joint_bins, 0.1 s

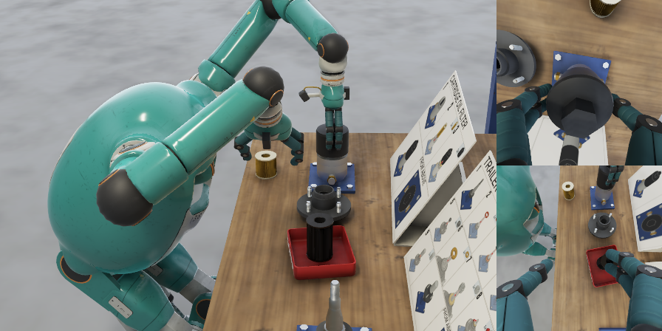R joints 143 100 -73 113 146 -89 46, 374 -196 258, -10 54 -83, 98 18 0, 79, tips 0 -49 146, 12 47 147, -12 47 147. L joints -2 145 49 110 -49 76 158, 437 188 128, 0 0 -100, -26 97 0, 80, tips 0 50 145, 12 -47 146, -12 -46 146. Torso joints 307. Base. Camera 684 -1380 870, -26 85 -46, 96 27 -5

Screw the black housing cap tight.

128 128 128 128 128 128 128 159 128 128 128 128 128 128 128 128 128 126 127 131 128 127 129 109 123 128 120 126 128 134 126 128 135 126 128 128 128 128
